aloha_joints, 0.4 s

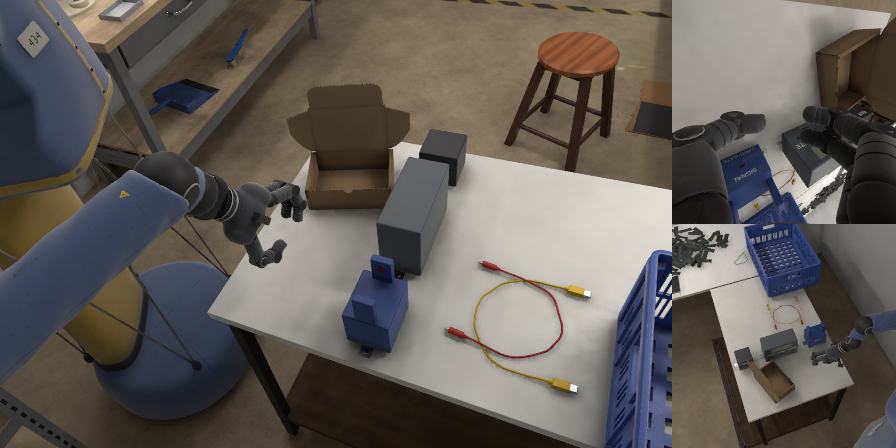R joints 29 79 -44 140 -55 -25 82, 545 -308 126, 43 32 -85, 50 70 52, 41, tips 0 -33 159, 15 31 160, -15 31 160. Torso joints 701. Base. Camera 661 -994 894, -2 66 -75, 99 -11 -12
[0.502, 1.371, -0.761, 2.441, -0.958, -0.440, 1.426, 0.27, 0.000, -0.033, 0.159, 0.015, 0.031, 0.160, -0.015, 0.031, 0.160, 0.701, 0.000, 0.000, 0.000]

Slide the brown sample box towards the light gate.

[0.660, 1.328, -0.918, 2.439, -0.983, -0.461, 1.444, 0.27, 0.000, -0.032, 0.158, 0.015, 0.031, 0.160, -0.015, 0.031, 0.160, 0.700, 0.000, 0.000, 0.000]
